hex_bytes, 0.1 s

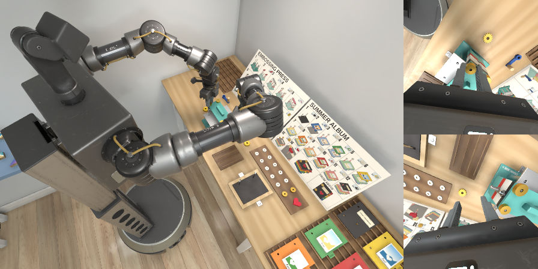R 168 876 599, 0 100 0, -88 0 47, 46. L 10 874 769, 0 100 0, 57 0 82, 24. Base. Camera 1027, -3 84 54, 100 4 0

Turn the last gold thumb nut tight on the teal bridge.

800800800800800800959804805801802800AE2DEC800800800
